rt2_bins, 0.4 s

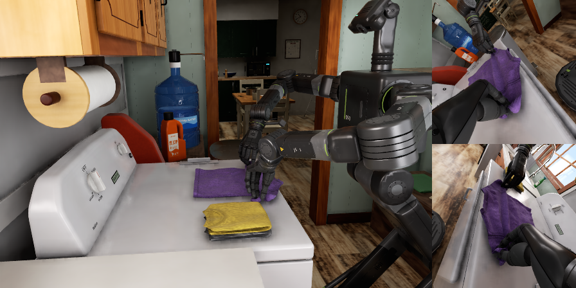R 388 -201 921, 10 -4 -99, 42 91 0, 0, tips 16 42 125, 23 56 126, 2 49 126, -12 47 121, -28 49 109. L 406 111 921, 11 1 -99, -7 100 0, 0, tips 15 -42 126, 22 -54 127, 2 -50 126, -12 -47 122, -28 -49 109. Base. Camera 593 1048 1353, -4 -96 -26, -100 5 -2

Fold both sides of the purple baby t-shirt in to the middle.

0 129 128 129 130 128 128 255 128 128 128 128 128 128 128 128 128 128 128 128 128 128 128 128 127 134 128 128 128 255 128 128 128 128 128 128 128 128 128 128 128 128 128 128 128 128 128 128
